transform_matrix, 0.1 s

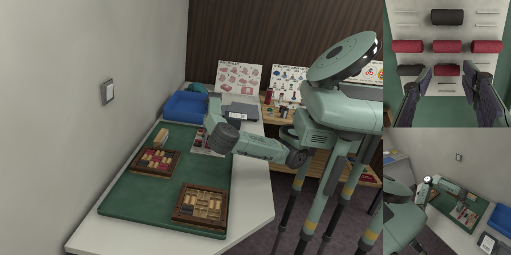R 591 -180 51, 0 0 -100, -100 1 0, 50. Base. Camera 515 989 741, 13 -88 -46, -98 -18 6
matrix: -0.005 -1.000 0.000 0.591 -1.000 0.005 0.000 -0.180 0.000 0.000 -1.000 0.051; gripper: 0.050
base: 0.000 0.000 0.000

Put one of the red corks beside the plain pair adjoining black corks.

matrix: -0.005 -1.000 0.001 0.591 -1.000 0.005 0.000 -0.180 0.000 -0.001 -1.000 0.047; gripper: 0.039
